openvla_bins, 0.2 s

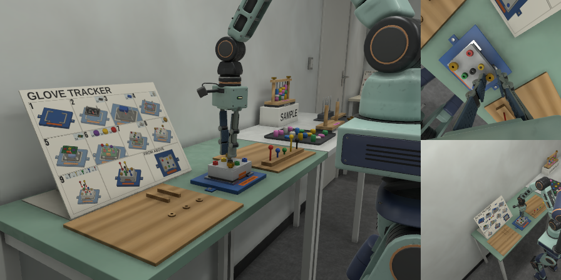R 52 26 1024, -1 98 21, -53 -19 82, 27. Base. Camera 1147, 1 -98 -22

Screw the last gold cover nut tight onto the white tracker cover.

128 128 127 129 39 108 50 128 128 128
